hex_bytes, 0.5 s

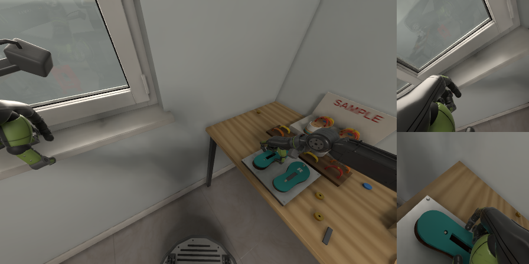R 330 509 362, 1 100 -3, -50 3 87, 31, tips 17 15 109, 16 78 108, 6 45 63, -10 43 57, -22 41 52. L -295 210 165, 0 100 0, 63 0 -78, 38, tips 15 -10 115, 15 -84 116, 6 -44 74, -10 -40 66, -21 -39 59. Base. Head 1 44. Camera 542, 0 70 72, 100 0 0

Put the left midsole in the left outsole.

8058008277FF8007EEA927FC73B8567EA8B48608008008008008008007F58017FE8008008008008008009A3800800800800800800800800800800800800800800800800800800800800
